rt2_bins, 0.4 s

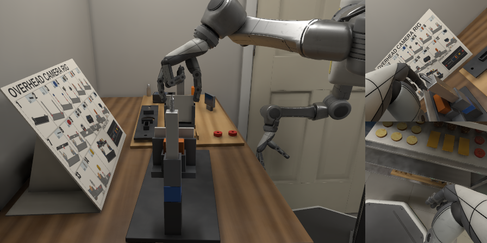R 300 -20 556, -62 1 -78, 73 36 -58, 104, tips 9 -10 133, 25 112 135, 7 113 135, -11 113 131. L 409 617 993, -6 13 -99, -82 -58 -3, 46, tips 11 -5 134, 17 -87 135, 7 -48 68, -11 -46 60. Base. Camera 7 1220 1177, 51 -79 -33, -84 -54 0

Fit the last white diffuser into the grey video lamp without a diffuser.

0 128 128 128 128 128 128 0 128 128 128 128 128 128 128 128 128 128 128 128 128 128 121 128 128 128 179 128 128 128 128 128 128 128 128 128 128 128 128 128 128 128
